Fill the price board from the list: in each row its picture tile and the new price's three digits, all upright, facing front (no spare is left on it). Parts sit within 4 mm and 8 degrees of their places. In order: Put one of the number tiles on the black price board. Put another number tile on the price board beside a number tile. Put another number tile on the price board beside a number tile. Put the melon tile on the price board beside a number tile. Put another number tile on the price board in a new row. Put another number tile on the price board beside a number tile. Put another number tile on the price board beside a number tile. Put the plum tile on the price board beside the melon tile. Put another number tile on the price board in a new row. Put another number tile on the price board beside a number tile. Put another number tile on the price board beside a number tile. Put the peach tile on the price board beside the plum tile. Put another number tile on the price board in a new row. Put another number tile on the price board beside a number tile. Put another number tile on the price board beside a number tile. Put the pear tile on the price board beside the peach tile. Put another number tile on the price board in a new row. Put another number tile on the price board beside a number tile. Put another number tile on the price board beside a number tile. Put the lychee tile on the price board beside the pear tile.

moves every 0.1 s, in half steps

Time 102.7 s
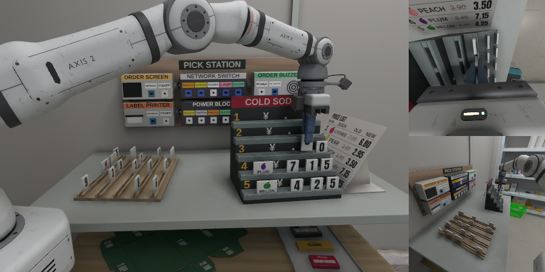C514 R570551430500600500510500401004e490481384

R500524500
R500522500
R500518500
R500512500
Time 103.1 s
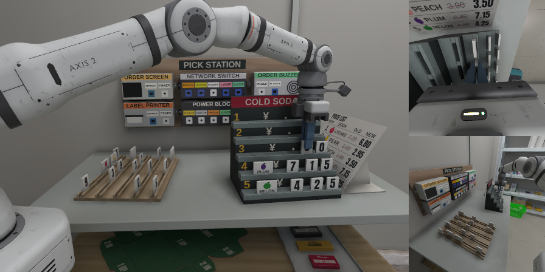C514 R570555430500600500510500401004e490482385

hold
hold
R500500500500500500515
hold
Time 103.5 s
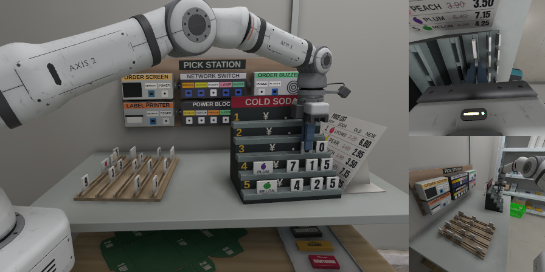C514 R570556430500600500510500401007e490482385

hold
hold
R499496498
R499478498
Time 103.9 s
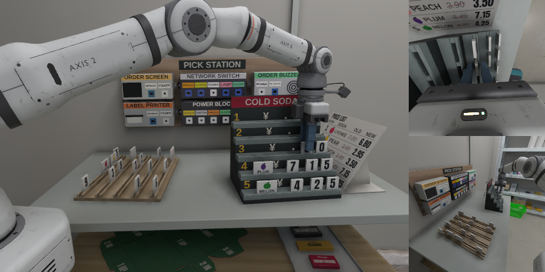C514 R570556430500600500510500401019e490482385

R497458497
R486444491500494500500
R470442481500486500500
R438450478500476500500
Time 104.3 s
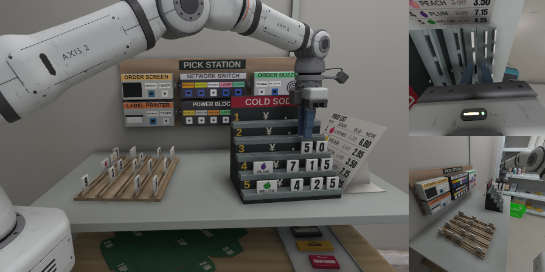C514 R566545428500600500517500401019e487474383

R409464484500470500500
R388478494500468500500
R384490501500468500500
R384500504498466501500
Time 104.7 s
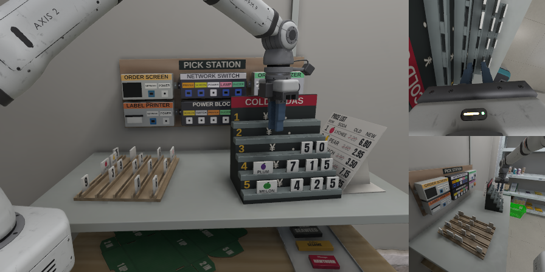C514 R544541427501600500538500408019e473452379

R383506507498466501500
R382510511498468501500
R383514512500468500500
R386516515500468500500
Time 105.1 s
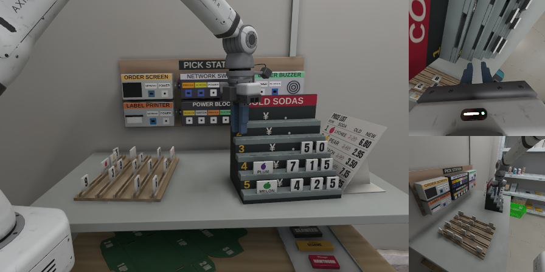C514 R520543429501600500559499419019e459440377

R387518517500466500500
R387520520500466503500
R385522521500468503500
R388524524498468501500
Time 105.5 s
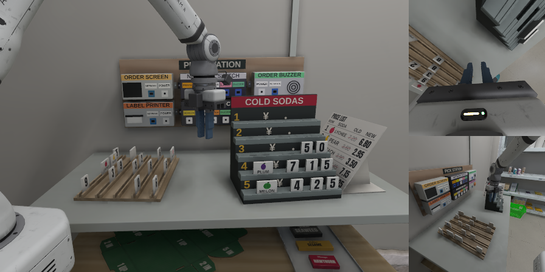C514 R497548433501600500576499435019e447435378

R389526525500468500500
R389528528501468502500
R390530530501468502500
R393532533500468500500
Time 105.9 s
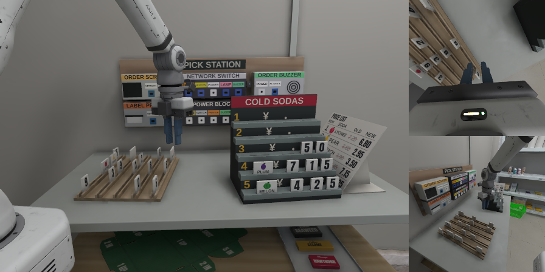C514 R475554439501600500589499454019e438432381

R394534537500466500500
R397538540498466501500
R401540545500468503500
R411540547501468502500
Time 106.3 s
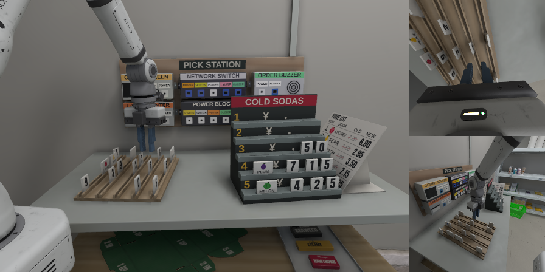C514 R454561448501600500597499476019e431434388

R423538549501468502500
R445532540500472500500
R468524531500480500500
R486510515501490502500
